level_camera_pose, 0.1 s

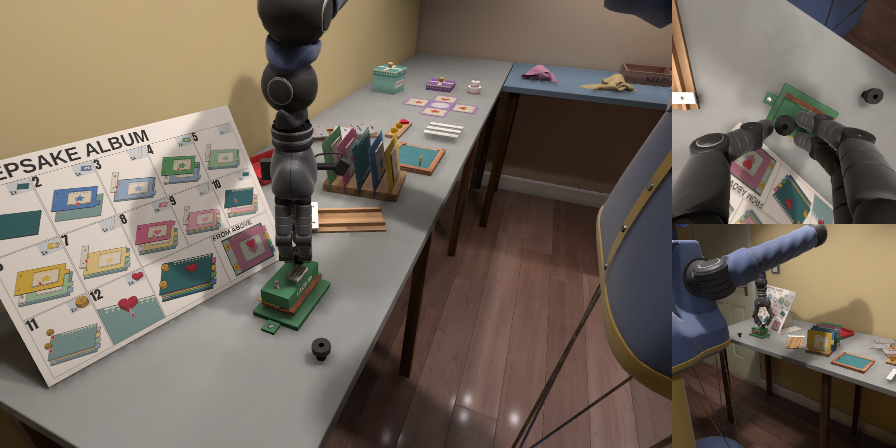R -60 413 588, 0 100 0, 0 0 -100, 27, tips 0 -25 177, 15 24 178, -15 24 178. Base. Camera 509, 1 54 84, 100 -1 0
R485603397500600500500500400027t500500500i500500500m500500500 B500500500

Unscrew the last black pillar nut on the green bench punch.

R485603397501600500459500409028
